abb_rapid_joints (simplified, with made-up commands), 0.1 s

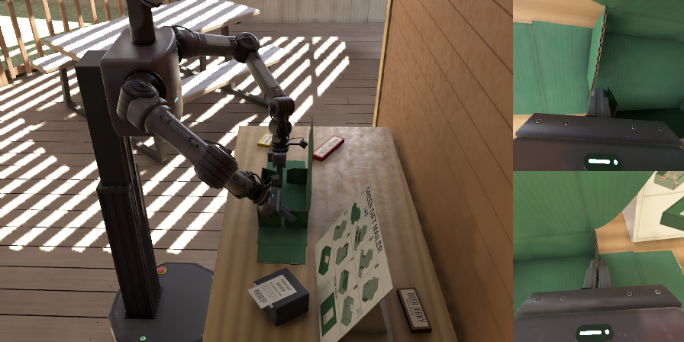R joints 70 38 -128 103 9 -62 113, 507 -138 850, 76 -2 -64, -4 -100 0, 3. L joints 77 31 -111 87 -53 -4 142, 463 103 834, 0 -18 -98, -4 -98 18, 0. Torso joints 821. Base. Camera 468 -1478 1950, -5 83 -56, 100 4 -2
T_ROB_R: MoveAbsJ [70.1,37.7,-128.4,103.2,9.3,-62.4,112.8], v10, fine, tool0;
T_ROB_R: g_MoveTo 2.6;
T_ROB_L: MoveAbsJ [76.5,31.3,-111.2,87.2,-52.9,-4.4,142.2], v10, fine, tool0;
T_ROB_L: g_MoveTo 0.0;
Set_torso [821.3];
Set_base [0.0,0.0,0.0];

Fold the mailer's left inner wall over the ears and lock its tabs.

T_ROB_R: MoveAbsJ [70.2,36.6,-130.1,102.2,11.4,-62.7,112.7], v80, fine, tool0;
T_ROB_R: g_MoveTo 4.5;
T_ROB_L: MoveAbsJ [77.9,37.4,-112.6,89.1,-53.0,-3.6,138.1], v300, fine, tool0;
T_ROB_L: g_MoveTo 40.0;
Set_base [-0.1,0.0,0.0];
